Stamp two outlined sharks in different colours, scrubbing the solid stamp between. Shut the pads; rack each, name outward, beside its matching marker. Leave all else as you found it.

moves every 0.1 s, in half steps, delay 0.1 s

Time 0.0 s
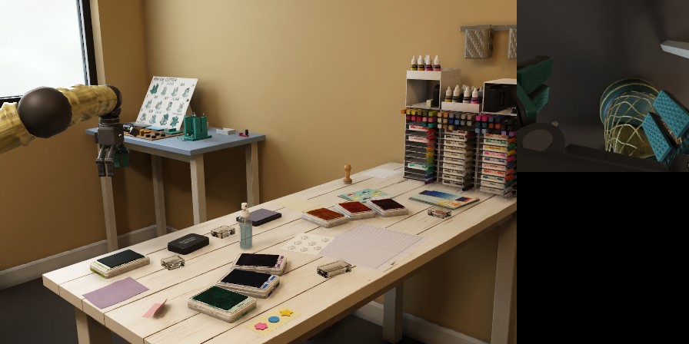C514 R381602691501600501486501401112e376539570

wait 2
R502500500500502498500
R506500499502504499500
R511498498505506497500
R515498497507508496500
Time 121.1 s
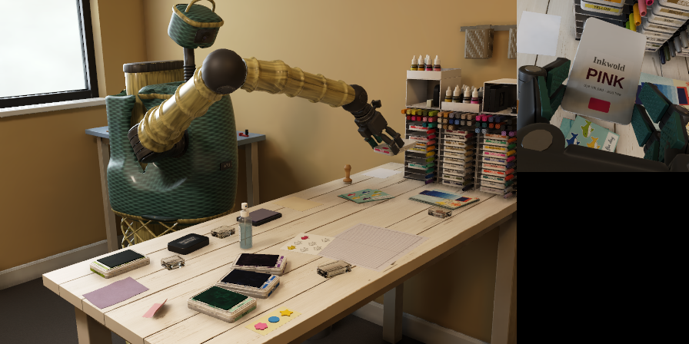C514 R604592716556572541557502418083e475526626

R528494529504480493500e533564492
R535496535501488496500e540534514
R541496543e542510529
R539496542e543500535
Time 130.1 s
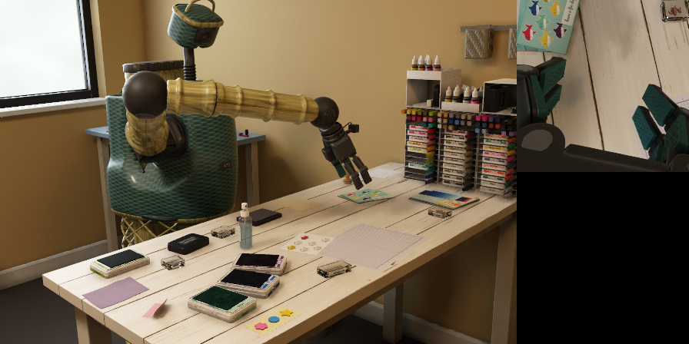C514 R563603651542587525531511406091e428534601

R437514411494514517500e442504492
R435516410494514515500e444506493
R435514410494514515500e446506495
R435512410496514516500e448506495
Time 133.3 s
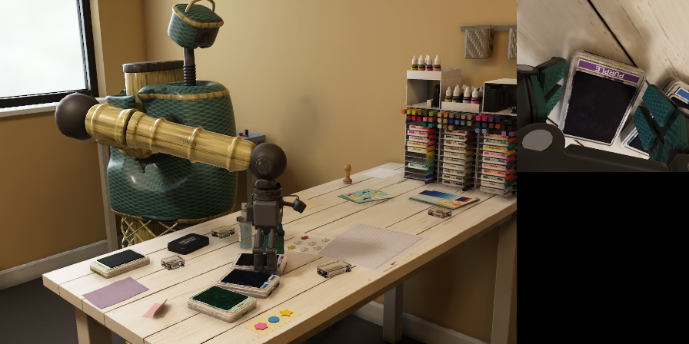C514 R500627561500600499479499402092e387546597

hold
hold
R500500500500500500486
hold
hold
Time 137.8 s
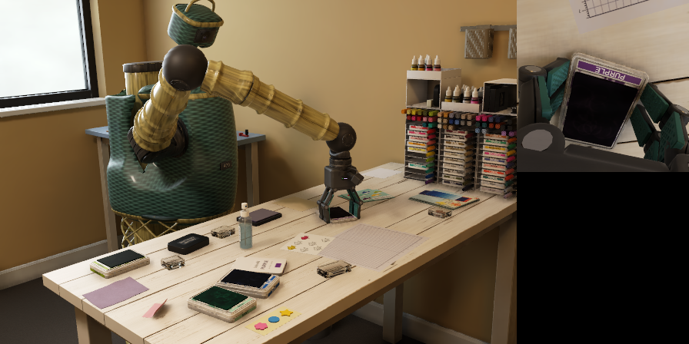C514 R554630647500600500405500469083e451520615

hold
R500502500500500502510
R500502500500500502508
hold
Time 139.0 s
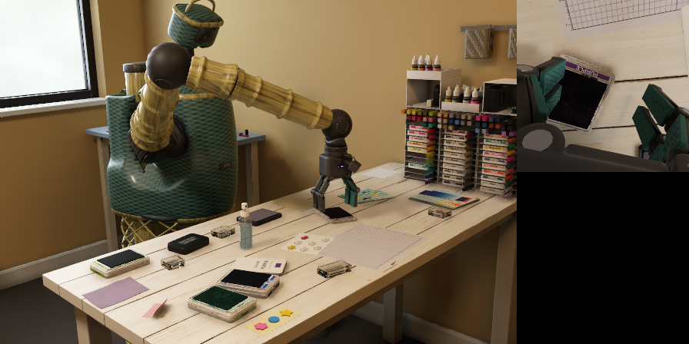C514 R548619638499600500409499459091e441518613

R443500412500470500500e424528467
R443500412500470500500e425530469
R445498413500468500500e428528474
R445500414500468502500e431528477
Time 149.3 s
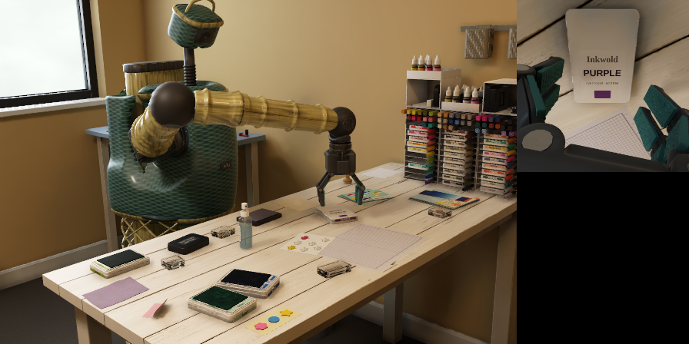C514 R554619647500600501600500506095e443541602

R503504497530488505500
R502504499534488506500
R503504497534488506500
R501506496534488506500
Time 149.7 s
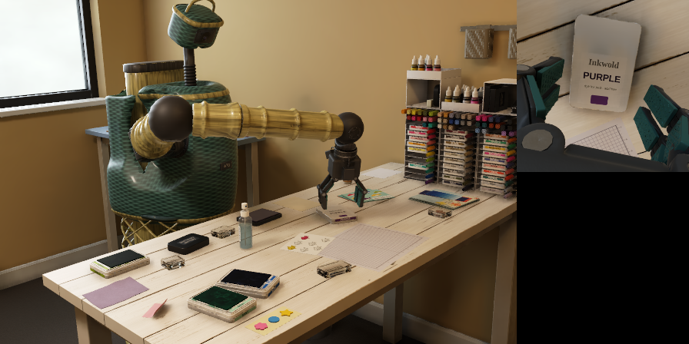C514 R554620646494596526598502518095e442552599

R500506498535488507500
R502504499535486507500e511556490
R503504497534486506500
R500510498528490505500
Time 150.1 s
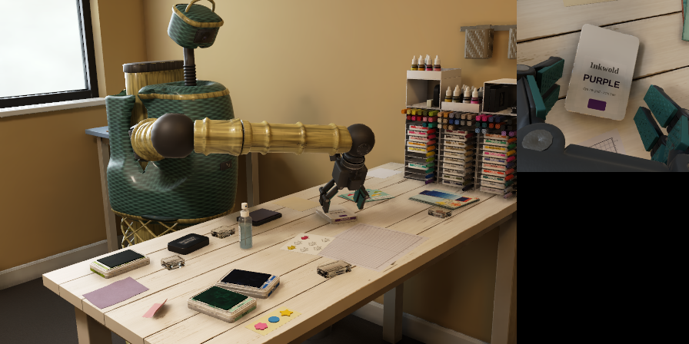C514 R554621645485586548596501528095e444562597

R500522500516494504500
R500526500506498501500
R500516502502500500500
hold
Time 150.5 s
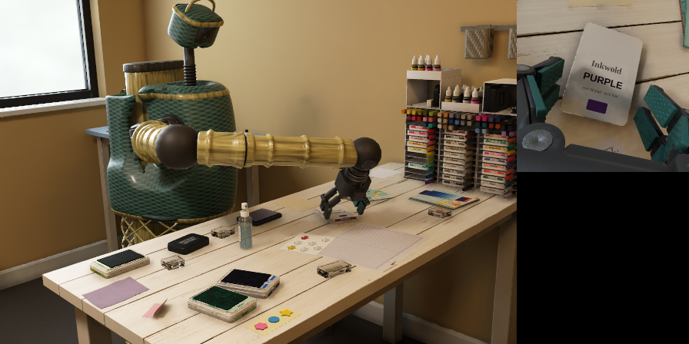C514 R554625645483582554595500530095e446566597

hold
R502500500
hold
R500504500496500499500
R500506500
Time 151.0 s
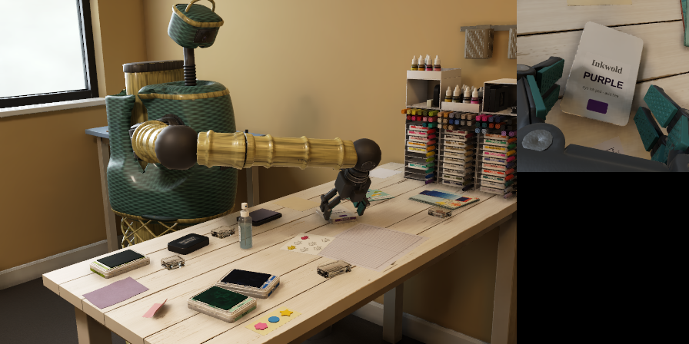C514 R554625645483582554595500530095e446567596

R500506500
hold
hold
R500500502498500500477
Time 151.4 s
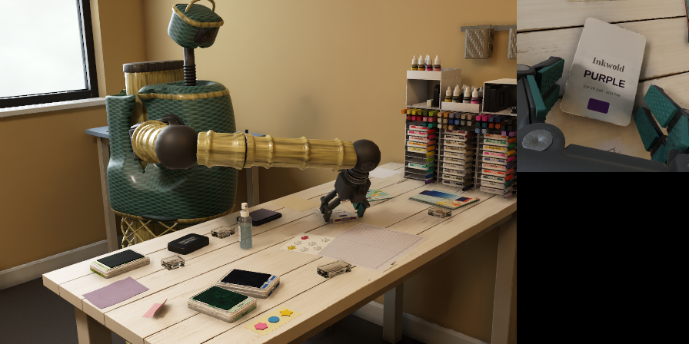C514 R554627645483583553595500530095e445567596

hold
hold
hold
R500496500
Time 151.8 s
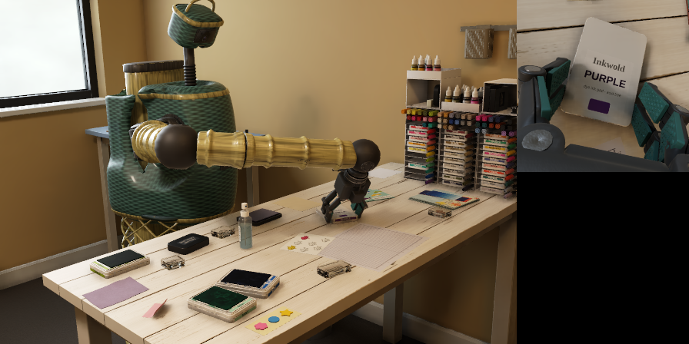C514 R554627645483584552595500530084e445566596

R502472500
R505446505
R519444525498510501500e508472508
R533460549496520501500e518476511
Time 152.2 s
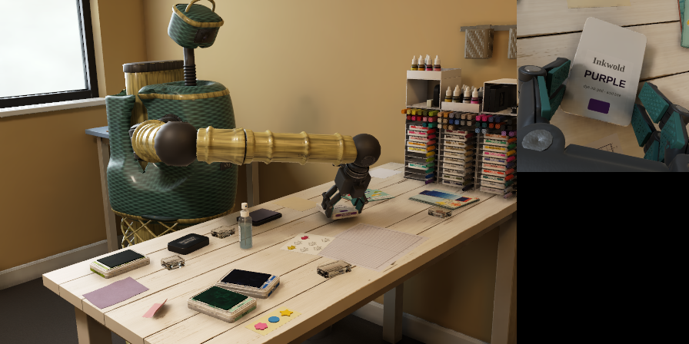C514 R555620645484584552596500529083e446562597

R549478570494528501500e529474515
R559486580492532500500e536470519
R561490587490536500500e542470523
R563492587490536498500e547464528
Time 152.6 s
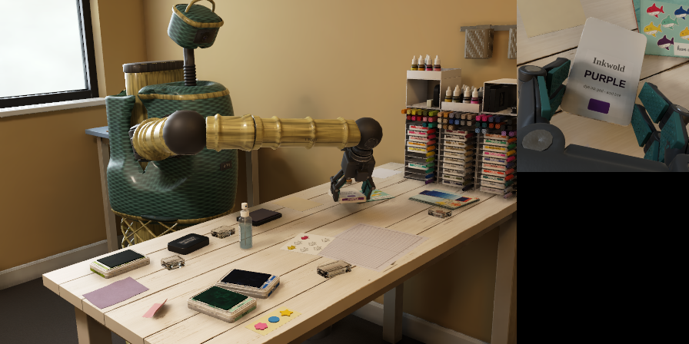C514 R564615658493586550599502512083e452557600

R562492585490536498500e550458533
R561494587492536498500e551460535
R563496587495536497500e553464538
R561498587499536496500e552468539
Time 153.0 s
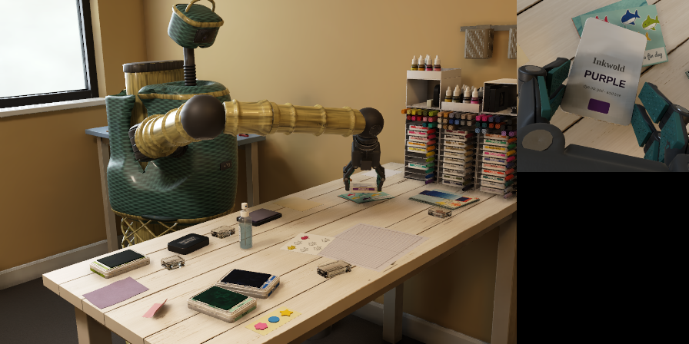C514 R579614679507590544598501482083e466547610

R561500587503536495500e550472539
R563502587507536496500e550478539
R564504586510536494500e551476543
R564506586508538494500e552474548
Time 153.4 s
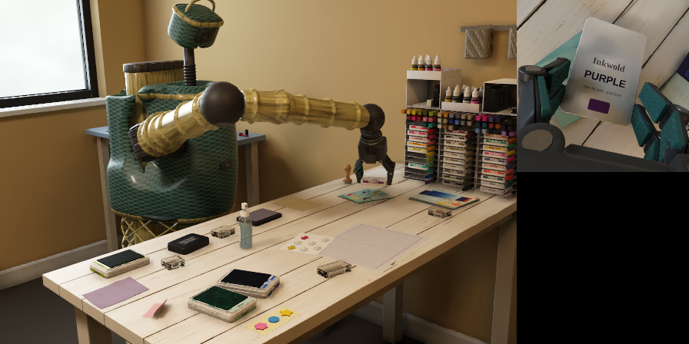C514 R590614696519589542591500460083e474543616

R561508587508536492500e553468554
R561510587508536492500e555462563
R557514578508532494500
R551518568505526495500
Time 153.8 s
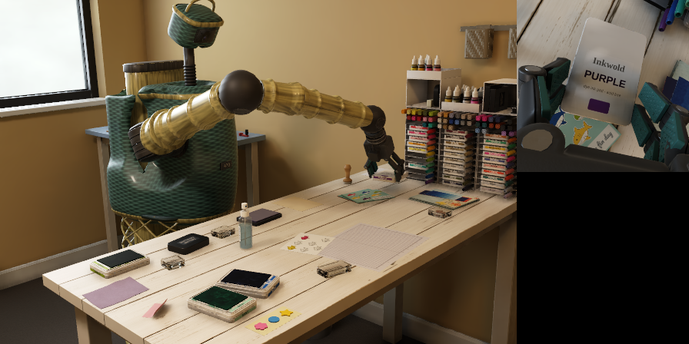C514 R604616714534585541578499437083e486536628

R546526555502514499500
R545528544497506503500
R539526534495502505500
R532520528495500503500
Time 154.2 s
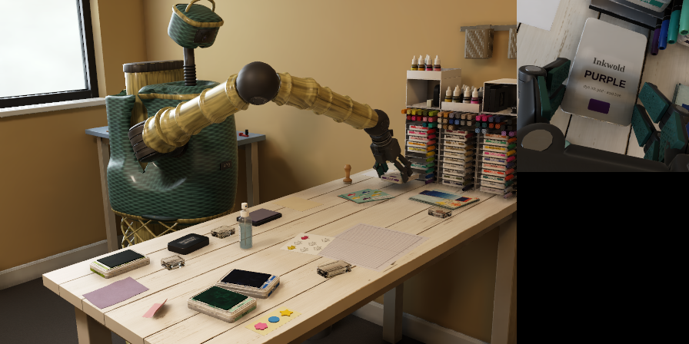C514 R614621727538584538569500428083e497533642

R517510516e520512517
R505504505
hold
hold
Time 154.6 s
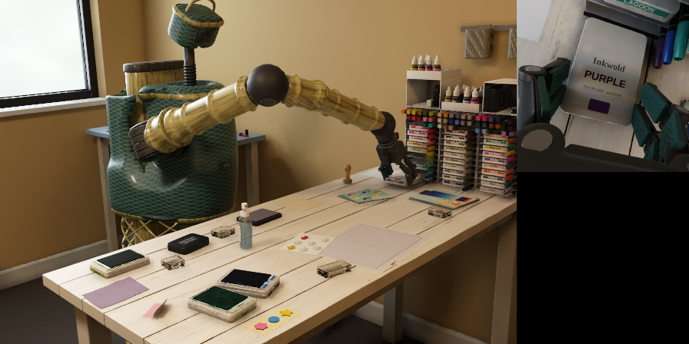C514 R618624731537586536569500428083e503535647

R510500511
R518500519498500500500
R518500521
R511500515
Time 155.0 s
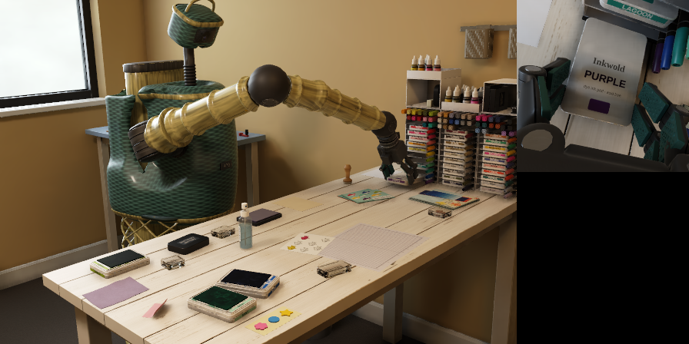C514 R620624733537586535569500428083e504535649

R507498506
R505500505
R505502505
R503504505
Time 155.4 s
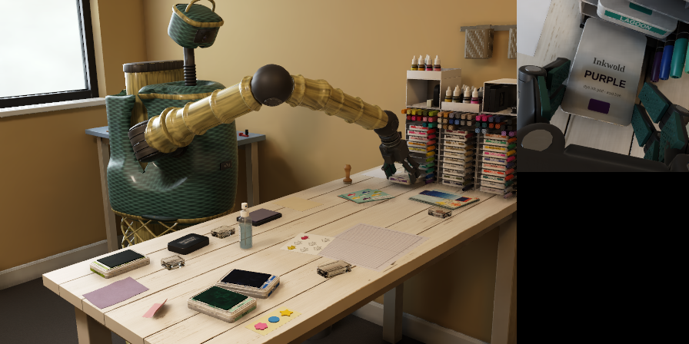C514 R622624735537586535569499428083e506536651

R505502505
R505500505
R503500505
hold
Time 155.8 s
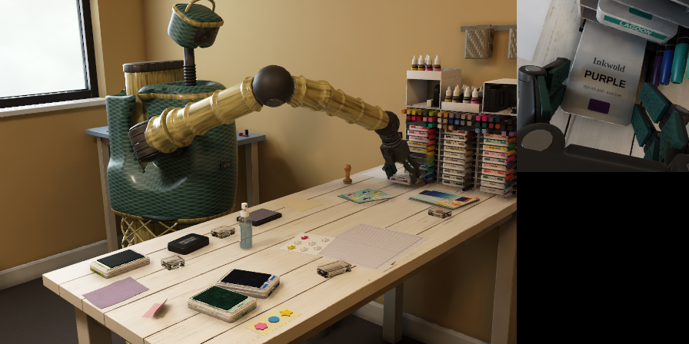C514 R623625736537586535569499428083e507536652

hold
R509500506500500500500
R517502514500500498500
R520502519
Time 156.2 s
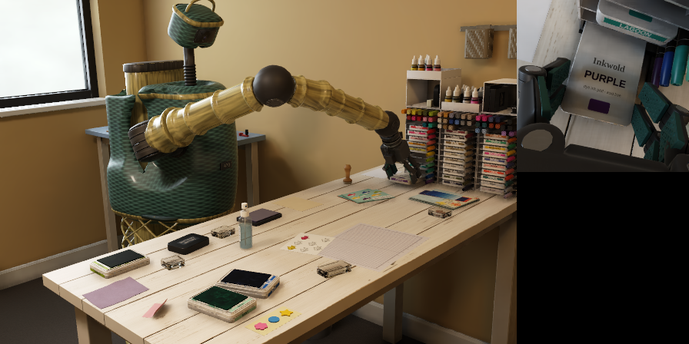C514 R624625737537586535569499428083e508537653

R516502518502500499510
R508500510500500500507
hold
R500498500
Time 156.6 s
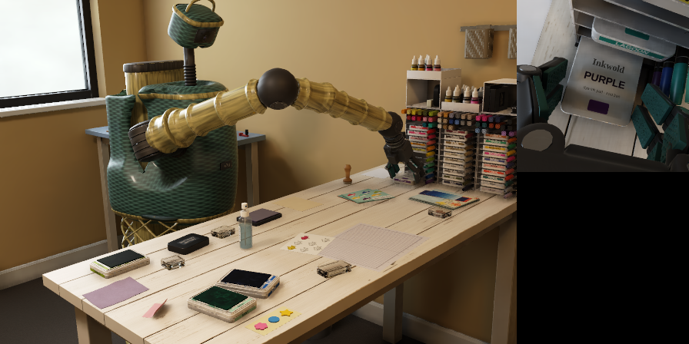C514 R627625740538585537570500428091e510538656

R497500497e498504493
R480500481e483496477
R461498464e468484463
R455498456495500505500e468478470
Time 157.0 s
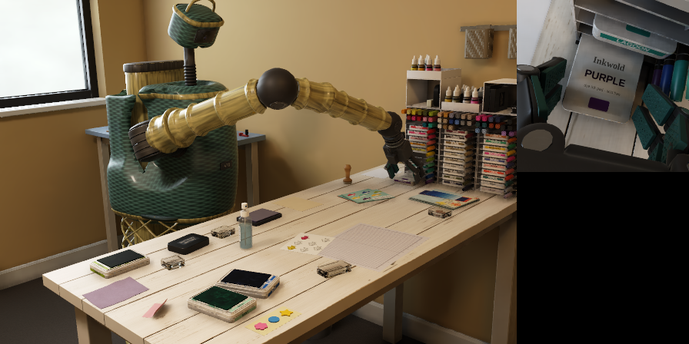C514 R624625737538585536569499428091e507537652

R460502461489500512500e479478487
R475504475483500519500
R487502486477500525500
R495502495475500527500
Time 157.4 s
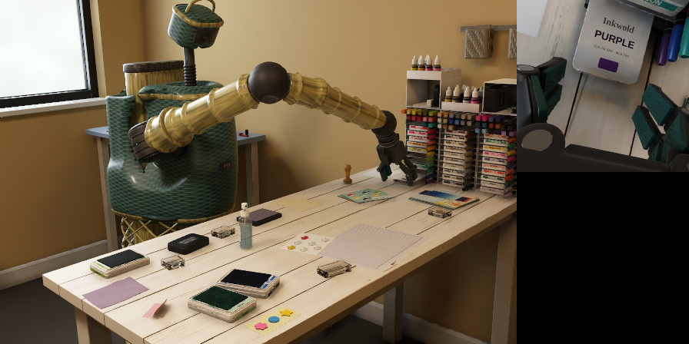C514 R618625730532590530569499428091e504533651

R496504499475500527500
R497502497475500527500
R499502498475500527500e535498566
R500502500478500521500
